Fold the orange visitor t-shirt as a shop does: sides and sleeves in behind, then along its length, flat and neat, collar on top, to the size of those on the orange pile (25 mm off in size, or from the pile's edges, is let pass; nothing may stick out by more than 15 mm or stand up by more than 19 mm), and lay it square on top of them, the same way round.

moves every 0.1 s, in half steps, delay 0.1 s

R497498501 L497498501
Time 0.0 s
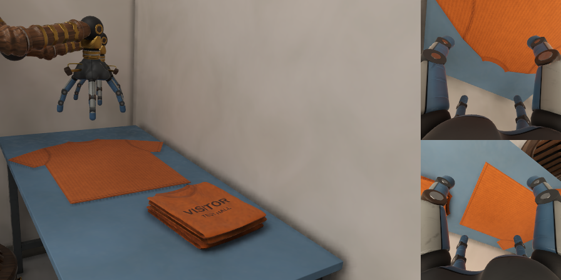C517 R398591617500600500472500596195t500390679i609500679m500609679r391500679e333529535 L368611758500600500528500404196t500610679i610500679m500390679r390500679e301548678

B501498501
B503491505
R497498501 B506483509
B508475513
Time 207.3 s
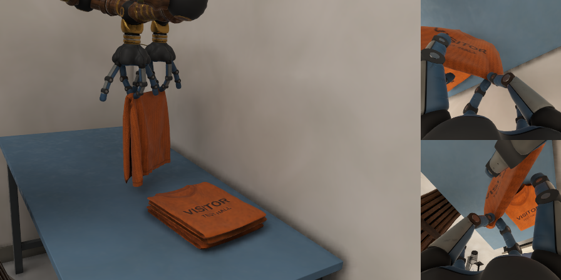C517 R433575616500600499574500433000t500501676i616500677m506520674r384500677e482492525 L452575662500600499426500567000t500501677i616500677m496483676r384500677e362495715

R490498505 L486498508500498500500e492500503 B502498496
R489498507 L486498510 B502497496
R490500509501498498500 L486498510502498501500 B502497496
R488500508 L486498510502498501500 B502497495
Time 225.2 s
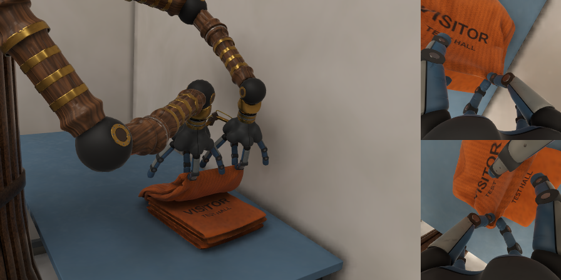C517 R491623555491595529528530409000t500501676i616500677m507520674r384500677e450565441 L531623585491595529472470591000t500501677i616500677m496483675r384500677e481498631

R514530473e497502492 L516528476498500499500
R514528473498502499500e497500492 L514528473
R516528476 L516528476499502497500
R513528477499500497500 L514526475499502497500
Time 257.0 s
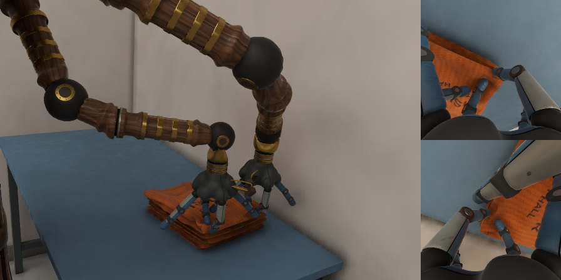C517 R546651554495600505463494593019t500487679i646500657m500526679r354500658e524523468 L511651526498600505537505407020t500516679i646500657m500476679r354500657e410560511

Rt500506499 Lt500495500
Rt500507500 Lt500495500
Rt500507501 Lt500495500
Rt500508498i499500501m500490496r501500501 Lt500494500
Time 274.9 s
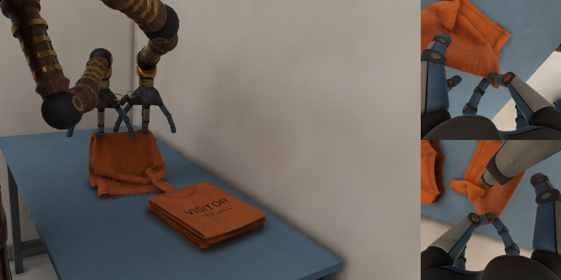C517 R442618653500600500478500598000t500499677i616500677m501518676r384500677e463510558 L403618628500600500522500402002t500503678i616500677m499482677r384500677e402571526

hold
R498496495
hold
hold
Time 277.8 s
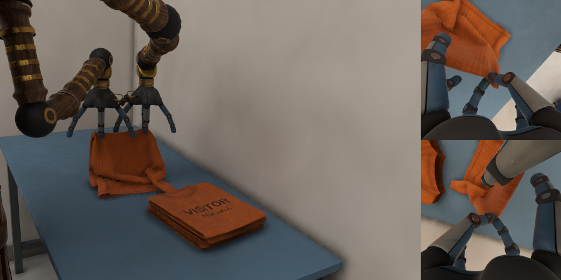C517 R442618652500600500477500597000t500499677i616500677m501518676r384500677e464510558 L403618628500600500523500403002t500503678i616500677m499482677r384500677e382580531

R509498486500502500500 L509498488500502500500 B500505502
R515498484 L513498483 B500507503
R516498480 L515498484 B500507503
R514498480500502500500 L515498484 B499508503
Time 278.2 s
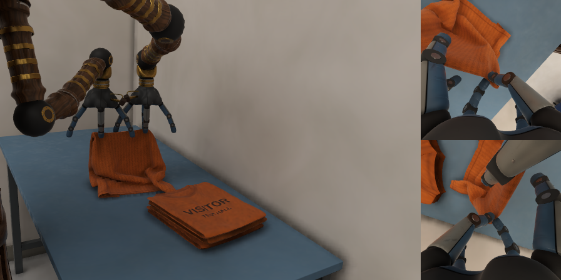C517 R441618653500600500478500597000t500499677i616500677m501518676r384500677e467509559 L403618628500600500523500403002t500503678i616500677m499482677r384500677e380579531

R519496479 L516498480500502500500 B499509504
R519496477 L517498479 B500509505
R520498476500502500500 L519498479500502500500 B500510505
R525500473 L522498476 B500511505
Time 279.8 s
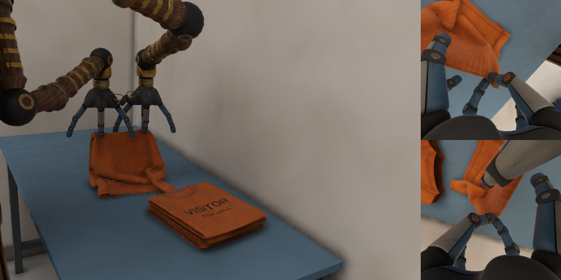C517 R441618652500600500477500597000t500499677i616500677m501518676r384500677e481507564 L403618628500600500523500403002t500503678i616500677m499482677r384500677e367573533

R533496463500502500500e534498468 L532498467500504500500 B500517507
R533498463500504500500e534496468 L530498466 B500517508
R535500464e531498469 L531498469501502498500 B499517508
R535500464497502501500e529498468 L532498467501504498500 B499517508
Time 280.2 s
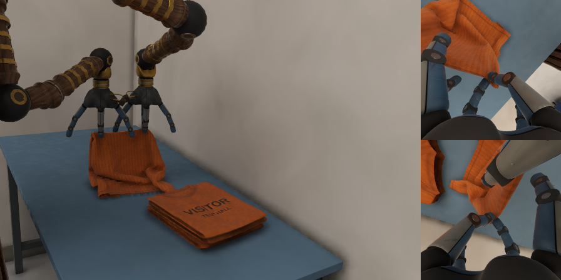C517 R441618652501600500477500597000t500499677i616500677m501518676r384500677e483506566 L403618628500600500523500403002t500503678i616500677m499482677r384500677e360571535

R533498463497504501500 L530498466500504500500 B500516508
R532498465500504500500 L531498469500502500500 B500516507
R534498466 L533500470500502500500 B499516507
R534498466500502500500e527494469 L529500468500504500500 B499516507
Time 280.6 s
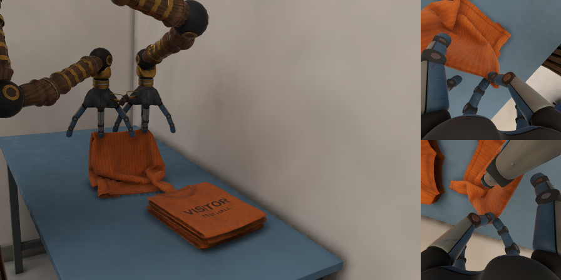C517 R441618652500600500477500597000t500499677i616500677m501518676r384500677e484505567 L403618628500600500523500403002t500503678i616500677m499482677r384500677e356569537

R530498466498504499500e523494472 L527498469 B500516507
R530498466e524494471 L528498472501502498500 B500516507
R531498469500502500500 L527498474501502498500 B499515507
R528498470500504500500 L528498472500504500500 B499515507
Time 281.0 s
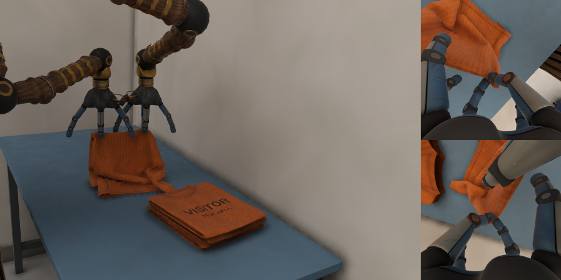C517 R441618652500600500477500597000t500499677i616500677m501518676r384500677e484504568 L403618628500600500523500403002t500503678i616500677m499482677r384500677e351567539

R527500469 L526498471 B500514507
R526500471 L523500474498502499500 B500513506
R525500473500502500500e517494477 L524500477 B500513506
R525498473 L522498476501502498500 B500513506
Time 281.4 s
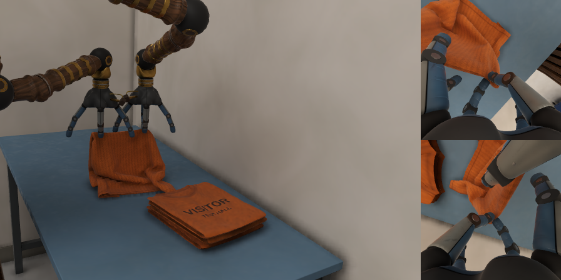C517 R441618652500600500477500597000t500499677i616500677m501518676r384500677e484504568 L403618628500600500523500403002t500503678i616500677m499482677r384500677e347566541

R522496476498502499500 L519498479501504498500 B500512505
R521498478498504499500 L518498481 B499511505
R519498479 L518498481500502500500 B499510505
R517498479 L516498480 B500509504
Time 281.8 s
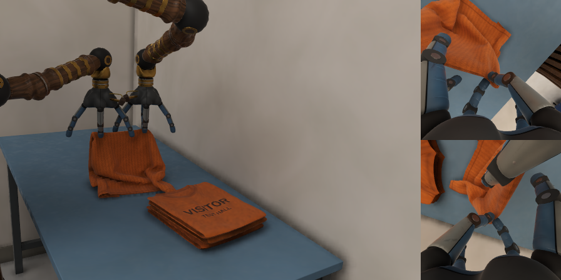C517 R441618653500600500478500597000t500499677i616500677m501518676r384500677e484502569 L403618628500600500523500403002t500503678i616500677m499482677r384500677e344565543

R515498482 L515500484 B500508504
R516500485500502500500 L513500488500502500500 B500508504
R511500487e507496488 L509498488 B500507503
R509498488e505494491 L506498489 B500506502
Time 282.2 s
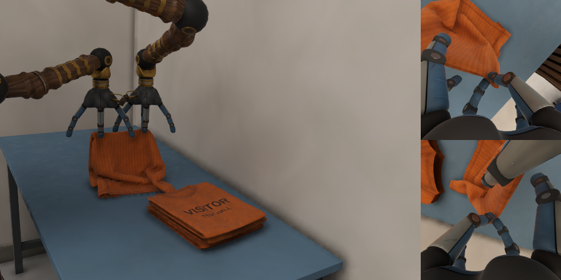C517 R441618653500600500477500597000t500499677i616500677m501518676r384500677e483502569 L403618628500600500523500403002t500503678i616500677m499482677r384500677e342564545

R508496490e505496491 L506498489 B500505502
R505498491500502500500e505498493 L505498491 B500504502
R503498493e501502496 L505498493 B500503502
R501498496 L501500496
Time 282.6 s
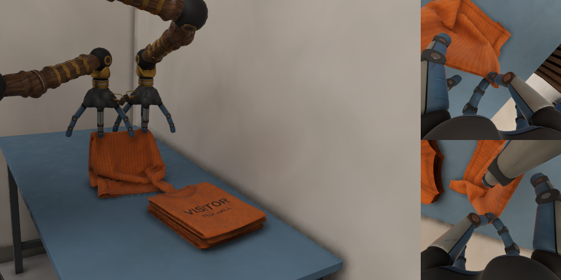C517 R441618653500600500477500597000t500499677i616500677m501518676r384500677e483501570 L403618628500600500523500403002t500503678i616500677m499482677r384500677e340563546

R499500497 L499500497500502500500 B500501500
hold
R498498499 L498498499
hold
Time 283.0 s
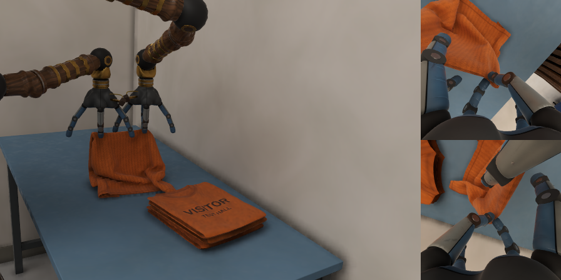C517 R441618653500600500477500597000t500499677i616500677m501518676r384500677e483501570 L403618628500600500523500403001t500503678i616500677m499482676r384500677e340563546

hold
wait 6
Le488518519
Le473534537
Le470538544
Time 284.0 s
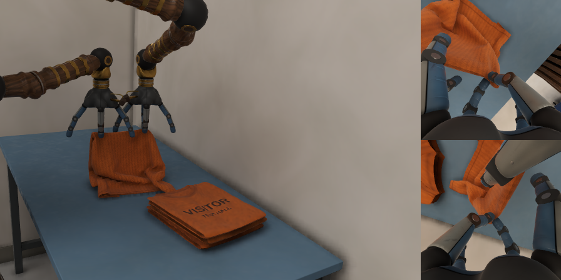C517 R441618653500600500477500597000t500499677i616500677m501518676r384500677e483501570 L403618628499600500523500403001t500503678i616500677m499482676r384500677e338564547

Le472534545
Le471532547
Le473530548
Le475528548
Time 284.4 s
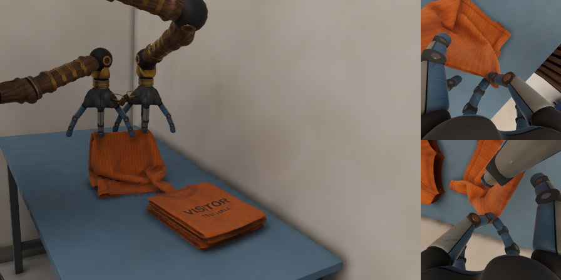C517 R441618653500600500477500597000t500499677i616500677m501518676r384500677e483501570 L403618628499600501523501403001t500503678i616500677m499482676r384500677e330572556

Le477526549
Le476524551
Le478524552
Le480522552
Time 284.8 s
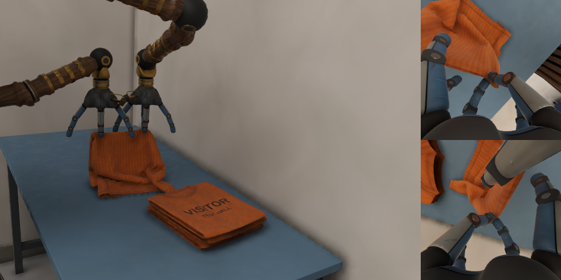C517 R441618653500600500477500597000t500499677i616500677m501518676r384500677e483501569 L403618628499600501523501403001t500503678i616500677m499482676r384500677e324578567

Le482516547
hold
hold
hold
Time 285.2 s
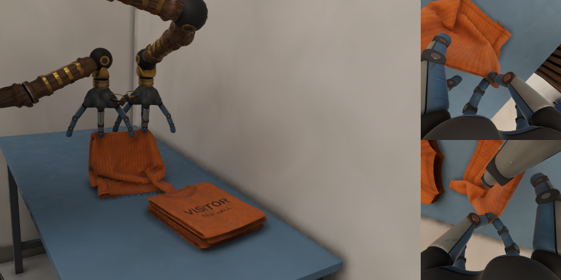C517 R441618653500600500477500597000t500499677i616500677m501518676r384500677e483501569 L403618628500600500523500403001t500503678i616500677m499482676r384500677e319581575

hold
hold
R483514511 L483514511
R471528521 L470530523
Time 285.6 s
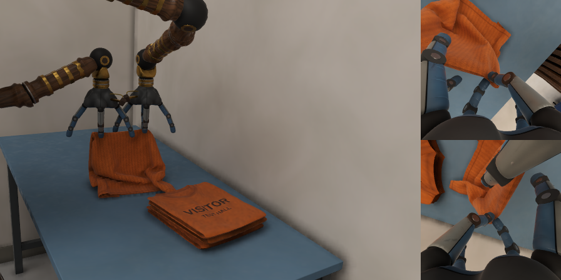C517 R441618653500600500477500597000t500499677i616500677m501518676r384500677e483501569 L403618628500600500523500403001t500503678i616500677m499482676r384500677e319581575

R465534525 L464534527
R467532526 L465532525
R467532524 L467532524
R468530522e470522534 L468532522
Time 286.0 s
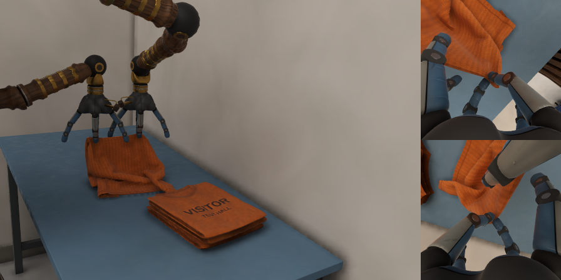C517 R433627659500600499477500597000t500499677i616500677m501518676r384500677e476509577 L395627635500600500523500403001t500503678i616500677m499482676r384500677e314582574

R470530523e470520534 L468532522
R467530524e467526530 L468532522
R465532523e466526528 L467530524500500500500
R467530524e466524528 L467530524
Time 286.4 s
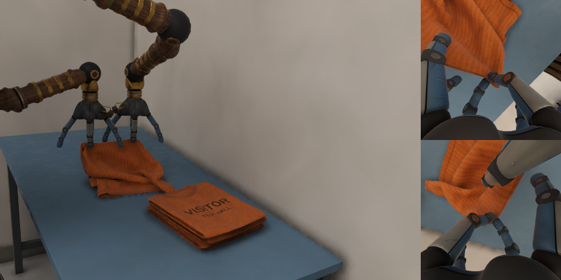C517 R427633664500600499477501597000t500499677i616500677m501518676r384500677e470512583 L389634640500600500523500403001t500503678i616500677m499482676r384500677e312582572

R468532522e464528527 L467532524
R468532522e464524527 L467532524
R467532524 L466532521
R467534524 L468534522
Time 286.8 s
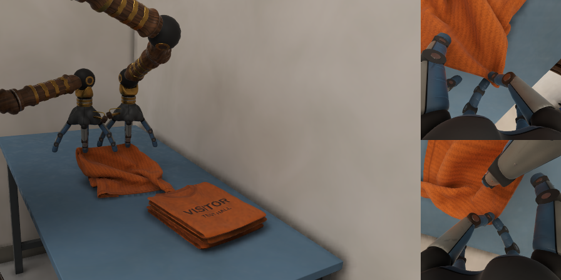C517 R420641670500600499477501597000t500499677i616500677m501518676r384500677e462517589 L382641645500600499523499403001t500503678i616500677m499482676r384500677e311581570

R468532522 L467532524
R469530520 L468530522
R471526521 L471528521
R471524521 L473524520
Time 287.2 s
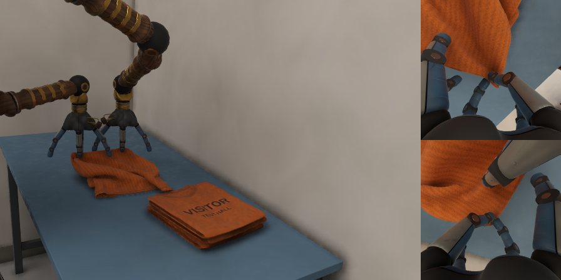C517 R412649676500600499477501597000t500499677i616500677m501518676r384500677e451525596 L374650651500600499522499403001t500503678i616500677m499482676r384500677e310581569

R475520520 L475518520
R478516517e464508521 L476516519
R478514517 L478516517
R480512518 L481514516
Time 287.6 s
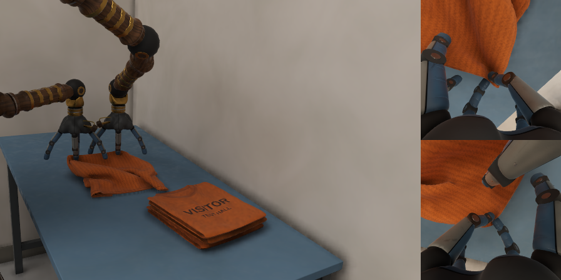C517 R408653680500600499477501597000t500499677i616500677m501518676r384500677e445527599 L370653655500600499523499403001t500503678i616500677m499482676r384500677e310581570

R479512516 L481512516
R482512514 L481512516
R482512513 L481510516
R484508513 L484508515
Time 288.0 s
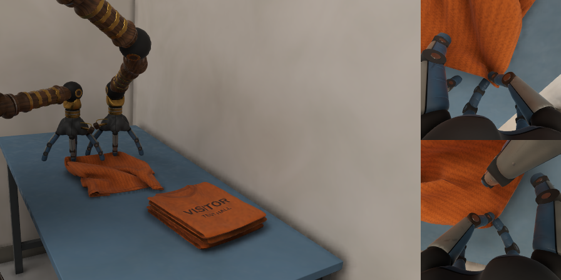C517 R404657684500600499477501597000t500499677i616500677m501518676r384500677e437529602 L366657660500600499523499403001t500503678i616500677m499482676r384500677e309582572

R486504514 L486506514
R487502512 L488504510
R492500505 L492502505
hold
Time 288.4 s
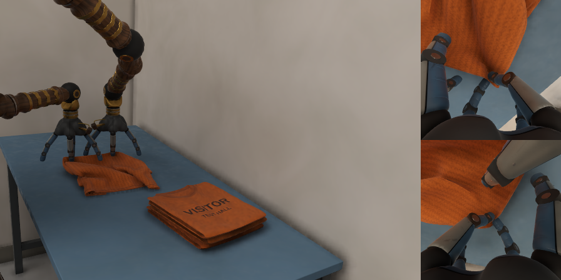C517 R401658687500600500477500597000t500499677i616500677m501518676r384500677e431531605 L363658663500600499523499403001t500503678i616500677m499482676r384500677e309582573

hold
hold
R501498498
hold
hold
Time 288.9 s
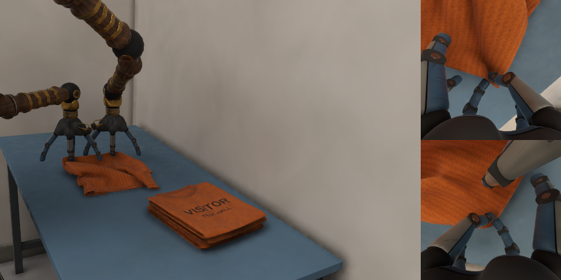C517 R401658687500600500477500597000t500499677i616500677m501518676r384500677e431531605 L363658663500600500523500403001t500503678i616500677m499482676r384500677e309582574

hold
Rt500525480m499465475 Lt500474480m501535474r499500499
Rt500511489i509500496m499476485r491500495 Lt500487488i509500496m501524484r491500495
Rt500486500i517500491m500497497r483500491 Lt500514501i519500489m501503497r478500487
Rt500474502i521500487m500511503r477500487 Lt500521502i520500488m501489502r478500487
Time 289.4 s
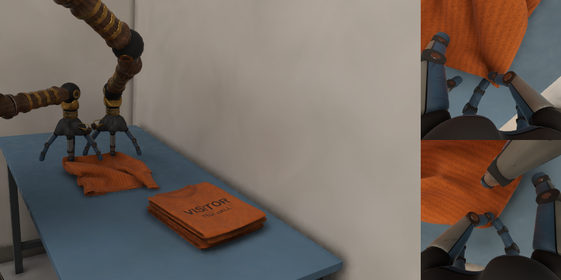C517 R401658687500600500477500597001t500494676i624500673m501515674r376500673e431531605 L363658663500600500523500403003t500507677i625500673m499485675r375500672e309582574

Rt500475502i516500489m499516505r481500487 Lt500525502i520500485m501484504r484500489
Rt500483502i514500489r486500489 Li514500489r488500491
Rt500495501i509500492m500506502 Lt500506500i508500493m500494502
Ri506500495 Lm500499501
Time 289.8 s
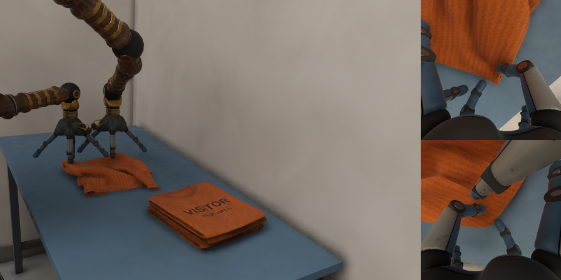C517 R401658687500600500477500597040t500469679i642500661m500529679r357500660e431531605 L363658663500600500523500403041t500531679i644500659m500470678r357500660e309582574

Rt500501500
Lm500501500
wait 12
R501498498
hold
hold
hold
hold
Le487506512
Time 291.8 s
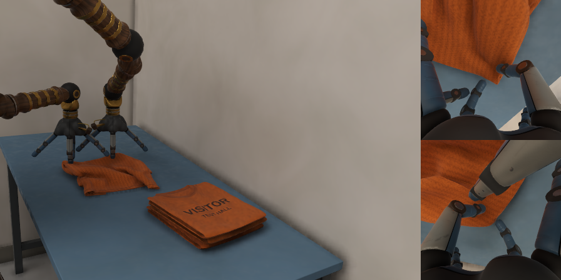C517 R401658688500600500477500597040t500470679i646500657m500530679r355500658e431531605 L363658663500600500523500403041t500530679i646500657m500470679r354500658e309582574

Le478508519
Le477508521
R501498498 Le480506520
Le482506519
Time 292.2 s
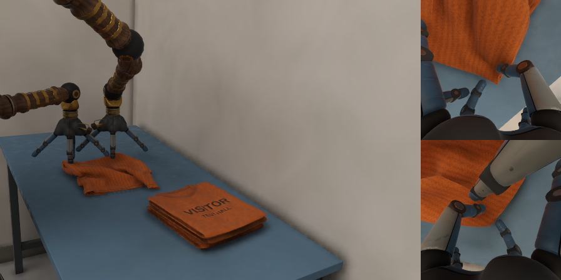C517 R401658688500600500477500597040t500470679i646500657m500530679r355500658e431531605 L363658663500600500523500403041t500530679i646500657m500470679r354500658e304584576

Le482504519
Le482504519
Le484504520
Le485504518
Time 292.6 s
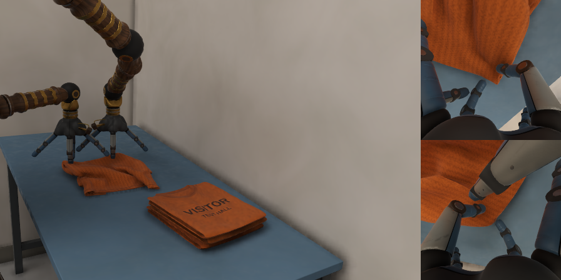C517 R401658688500600500477500597040t500470679i646500657m500530679r355500658e431531605 L363658663500600500523500403041t500530679i646500657m500470679r354500658e301584579

Le485504518
Le487504518
Le487504518
hold
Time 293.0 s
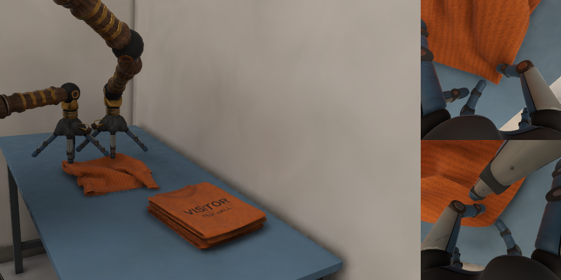C517 R401658688500600500477500597040t500470679i646500657m500530679r355500658e431531605 L363658663500600500523500403041t500530679i646500657m500470679r354500658e296585582

Le489502517
R501490496 L496490499
R504472500 L492472499
R509458504e522474504 L487458499
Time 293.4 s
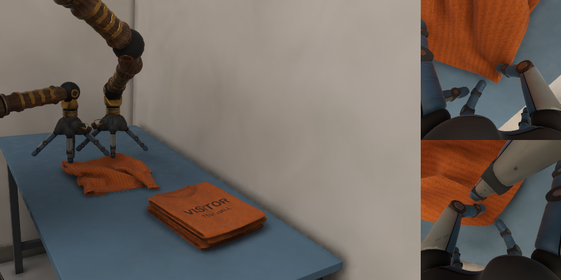C517 R401657688500600500477500597040t500470679i646500657m500530679r355500658e431531605 L362657663500600500523500403041t500530679i646500657m500470679r354500658e295585584

R511454504e521470506 L488454498
R512456502 L488456498
R513458505500498500500 L489460496
R513462505 L489462494
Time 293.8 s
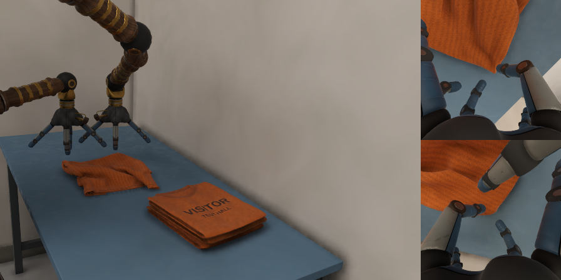C517 R404646689500600500477500597040t500470679i646500657m500530679r355500658e439524605 L359646663500600500523500403041t500530679i646500657m500470679r354500658e294585582

R513464505 L490464492
R516464504500498500500 L491468490500502500500
R519466501500496500500 L493468485500504500500
R526468499499494502500e517480500 L495468479499506502500
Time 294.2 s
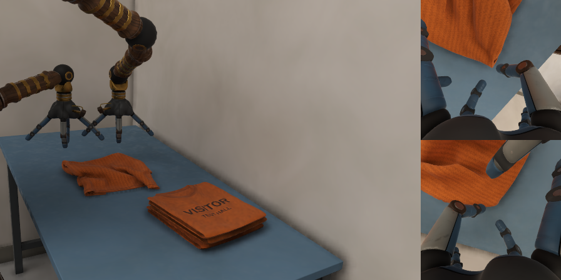C517 R407639691501600500475500597040t500470679i646500657m500530679r354500658e442521605 L357639662501600500522500402041t500530679i646500657m500470679r354500658e293585580

R529468496499490502500 L500468472499510502500e489500500
R535468492500486500500 L502468467500512500500e483500500
R539468487500482500500 L504470461500514500500
R542468484500480500500 L504470456499516502500
